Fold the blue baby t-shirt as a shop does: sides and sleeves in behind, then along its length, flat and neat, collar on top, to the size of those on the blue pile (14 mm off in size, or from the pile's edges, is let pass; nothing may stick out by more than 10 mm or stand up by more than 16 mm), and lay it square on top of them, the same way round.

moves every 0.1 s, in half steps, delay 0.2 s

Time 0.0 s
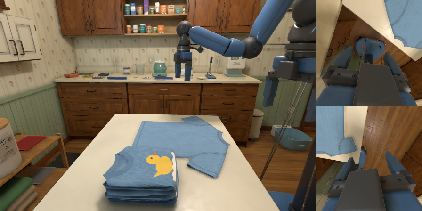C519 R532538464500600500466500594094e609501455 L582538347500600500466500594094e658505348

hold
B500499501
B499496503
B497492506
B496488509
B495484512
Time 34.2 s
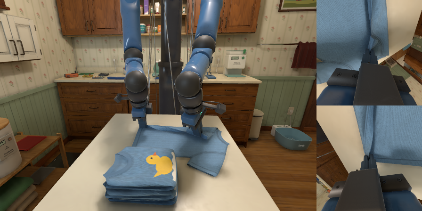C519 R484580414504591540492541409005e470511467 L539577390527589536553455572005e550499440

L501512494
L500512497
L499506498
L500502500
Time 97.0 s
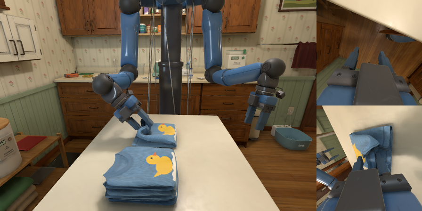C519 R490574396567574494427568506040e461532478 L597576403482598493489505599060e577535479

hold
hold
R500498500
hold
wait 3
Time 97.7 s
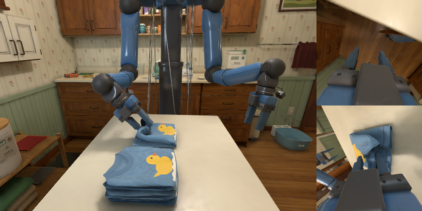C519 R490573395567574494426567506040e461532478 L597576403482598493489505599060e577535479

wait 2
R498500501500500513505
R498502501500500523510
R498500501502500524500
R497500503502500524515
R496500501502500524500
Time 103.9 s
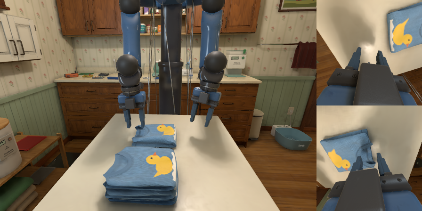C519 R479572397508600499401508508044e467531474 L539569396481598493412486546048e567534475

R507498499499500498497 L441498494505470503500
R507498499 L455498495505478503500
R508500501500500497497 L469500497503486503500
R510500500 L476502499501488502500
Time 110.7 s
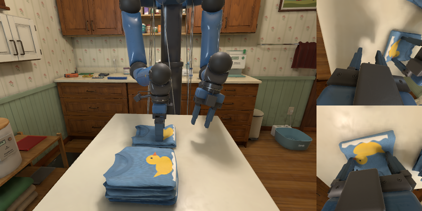C519 R503580395500600500491500400094e476528470 L540569392475597493403476508042e567533472

R500506500
R500506500
hold
R498506501
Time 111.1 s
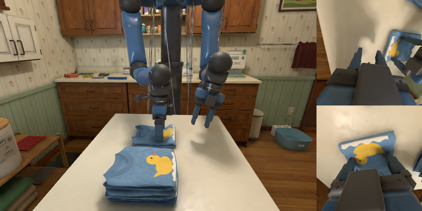C519 R503580395500600500491500400094e476528470 L540569392475597493403476508042e567533472

hold
R500506500
hold
R500506500
R500508500
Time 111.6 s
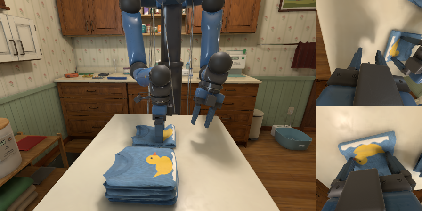C519 R503581395500600500491500400094e476528470 L540569392475597493403476508042e567533472

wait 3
R500492500
R500482500
R500478500
R500472500
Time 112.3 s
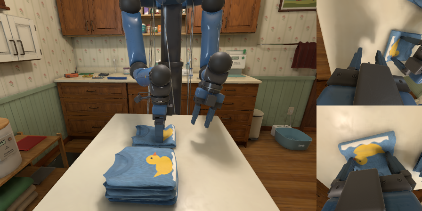C519 R503580395499600500491500400094e476529470 L540569392475597493403476508042e567533472

R501470502
R498472501500500500497
R484484503
R468494502500500500494
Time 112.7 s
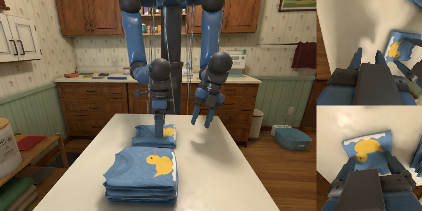C519 R503575395500600500491500400094e476528469 L540569392475597493403476508042e567533472

R461498503
R460496501500500500497
R463498502
R463498502500500500497
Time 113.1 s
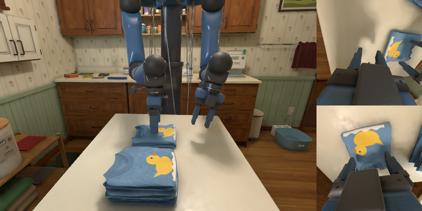C519 R497572395500600500491500400088e474529470 L540569392475597493403476508042e567533472

R463498502
R466498502
R478498502
hold
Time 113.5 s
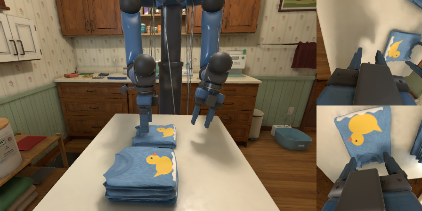C519 R488572396500600500492500400082e471530472 L540569392475597493403476508042e567533472

hold
hold
R498508501
R496518501
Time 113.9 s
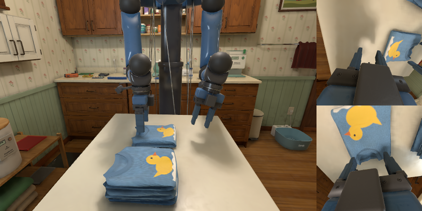C519 R486572396500600500492500400082e470530472 L540569392475597493403476508042e567533472

R494524502
R496522501500500500504
R498518501
R500512500500500500508
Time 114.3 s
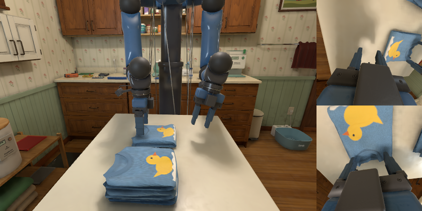C519 R485575396500600500492500400082e470530473 L540569392475597493403476508042e567533472

R500512500
R500512500500500500512
R500512500
R500510500
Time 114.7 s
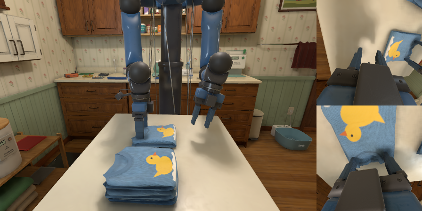C519 R485579396500600501492501400082e470531474 L540569392475597493403476508042e567533472

R500506500
hold
hold
hold
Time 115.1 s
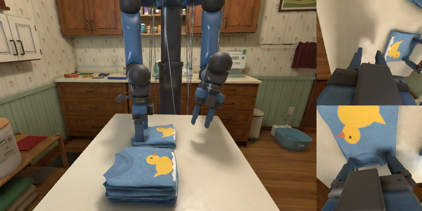C519 R485581396500600501492501400094e470531474 L540569392475597493403476508042e567533472

L500500500
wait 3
R498504501
R498506501
R500508500
hold
R500506500
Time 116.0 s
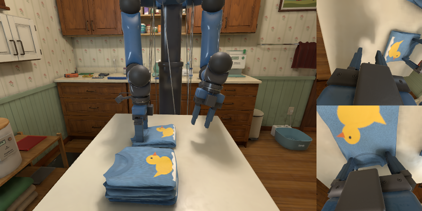C519 R485581396500600501492501400094e470531474 L540569392475597493403476508042e567533472

hold
hold
R500508500
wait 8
R498496501
R500482503
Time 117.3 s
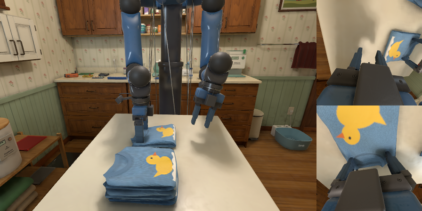C519 R485582396500600501492501400094e470531474 L540569392475597493403476508042e567533472

R500476500
R500472500
R500470500
R500472500500502500495
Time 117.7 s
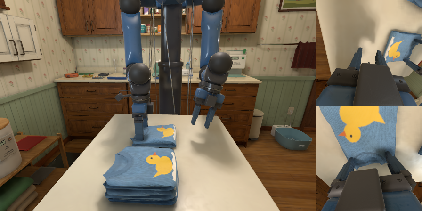C519 R485579397500600501492501400094e470531474 L540569392475597493403476508042e567533472

R500482500500514500500
R500494500500526497491
R498500501500530497500
R497500500502530499486
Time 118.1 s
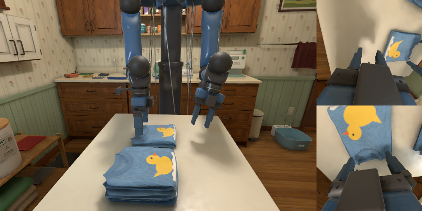C519 R485573396500600501487501401094e470530473 L540569392475597493403476508042e567533472

R497500500502530499500
R498500501502532499495 L498500501
R498500501502532499500 L491502502
R498500501502530499495 L483502501
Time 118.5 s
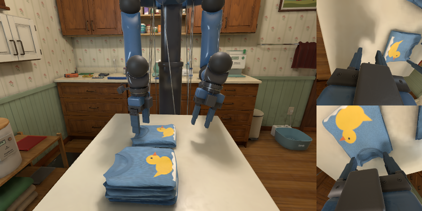C519 R484573396502600501464502407080e469530473 L540569392475597493403476508042e567533472

R498500501503530497500 L478502502500500497500
R497500500503530497495 L477502500
R497500500502530499500 L477502500
R498500501500530497496 L478502502
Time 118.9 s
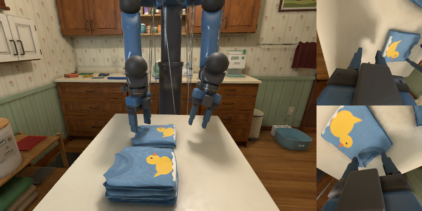C519 R484573397503600502443504418070e469530473 L537569392476597493403477508042e567533472

R498498501500532497500 L478502502
R498498501502532499495 L478502502499500498500
R500500500502530499500 L480502501
R499500498502530499495 L478502502
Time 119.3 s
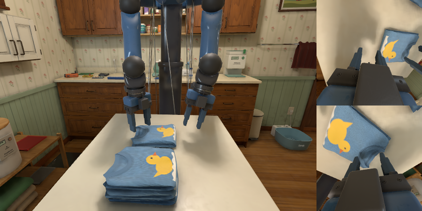C519 R483573397506600502425506434061e468530473 L532570393477597493403477508042e565533471

R497500500502530499500 L478502502502500499500
R497500500502530499495 L478502502
R498500501502530499500 L478502502499500498500
R498498501502532499496 L478502502
